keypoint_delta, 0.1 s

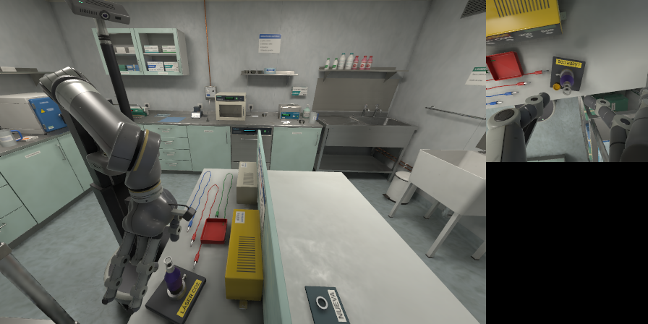R -201 407 296, 0 100 0, -24 0 -97, 63, tips 0 -44 176, 30 125 156, 0 42 178, -30 125 157. Base. Camera 1506, 0 46 89, 100 -1 0

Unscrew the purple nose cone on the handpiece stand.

R499515500523501497482500503t500500500i500501500m500499500r500501500 B500500500
